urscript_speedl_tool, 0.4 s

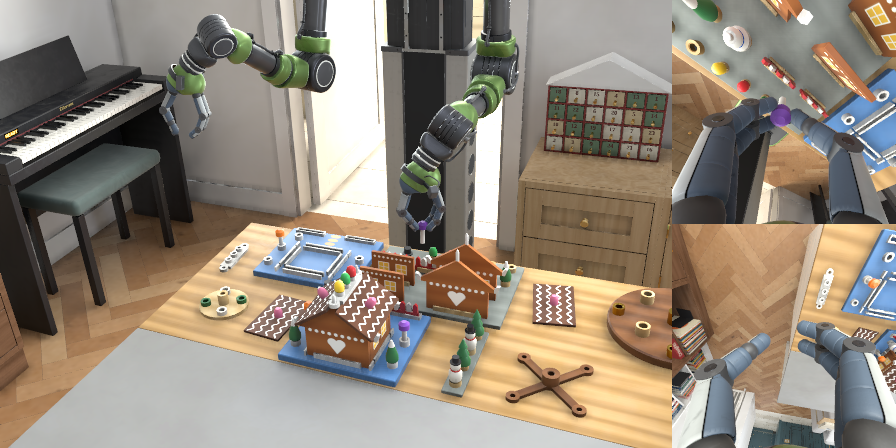R -399 629 1669, -15 98 -14, 98 13 -18, 29, tips 0 -24 145, 12 23 146, -12 23 146. L 140 826 1501, 1 100 0, -98 1 -20, 12, tips 0 14 145, 12 -16 147, -12 -15 146. Base. Camera 951, -3 48 88, 100 7 0

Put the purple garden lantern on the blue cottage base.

speedl(in_tool([0.000, 0.000, 0.000, 0.00, 0.00, 0.00]), a=5) # right
rq_move(195) # right
set_thumb([0.000, 0.000, 0.000]) # right
set_index([0.000, 0.000, 0.000]) # right
set_middle([0.000, 0.000, 0.000]) # right
speedl(in_tool([-0.079, 0.212, 0.021, 0.00, 0.00, -0.12]), a=5) # left
rq_move(255) # left
set_thumb([0.000, 0.000, 0.000]) # left
set_index([0.000, 0.000, 0.000]) # left
set_middle([0.000, 0.000, 0.000]) # left
set_base([0.000, 0.000, 0.000])
